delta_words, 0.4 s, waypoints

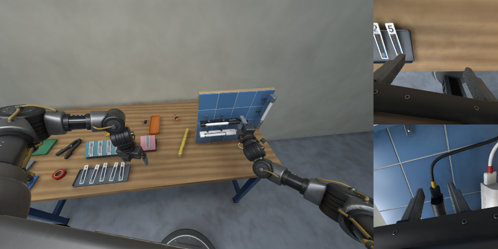R 312 519 544, -1 1 100, 0 100 -1, 45. L -274 632 350, 0 100 0, 99 0 -13, 110. Base. Camera 764, 0 71 71, 100 0 0

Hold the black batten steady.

R up 1 near 49 tipaway 0 open 40 L right 0 B500500500
